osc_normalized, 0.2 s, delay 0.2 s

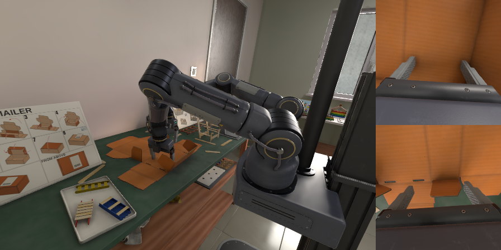R 630 -70 54, -2 0 -100, 100 7 -2, 109. L 527 87 17, 3 -26 -97, -99 -11 0, 98. Base. Camera 31 728 461, 48 -82 -30, -85 -53 9

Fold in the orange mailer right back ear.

[0.000, 0.000, 0.000, 0.000, 0.000, 0.000, -0.97, 0.017, -0.165, -0.002, -0.135, -0.007, -0.045, -0.85, 0.000, 0.000, 0.000]
